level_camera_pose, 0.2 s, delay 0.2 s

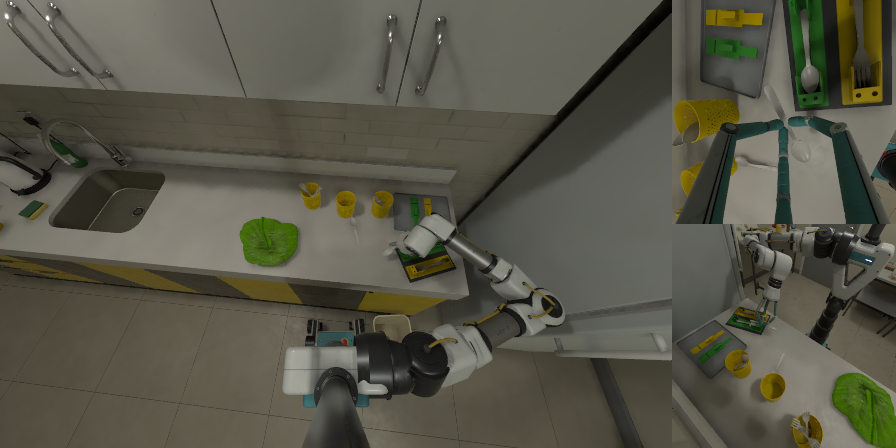R 272 903 404, 6 91 40, -38 39 -84, 4, tips 0 -7 199, 12 7 201, -5 2 199. Base. Camera 1005, 0 87 48, 100 0 0
R568726351506591540462539416004t500500500i500500500m500500500 B500500500

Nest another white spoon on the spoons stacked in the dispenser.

R596729353490599498438492422000t500505498i490495496m506497498
